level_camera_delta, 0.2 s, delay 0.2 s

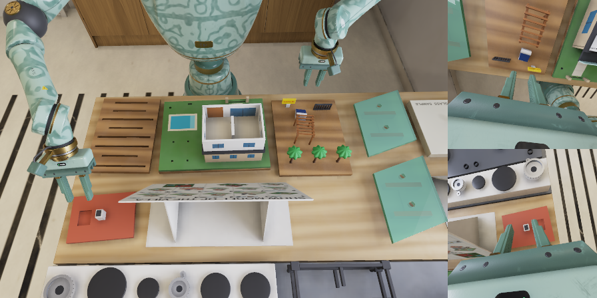R -375 705 269, 5 85 -53, -100 0 -9, 38. L 262 707 640, 0 100 0, -100 0 7, 26. Base. Camera 878, -1 87 49, 100 2 0

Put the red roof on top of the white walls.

R499550501 L501500500 B500500500
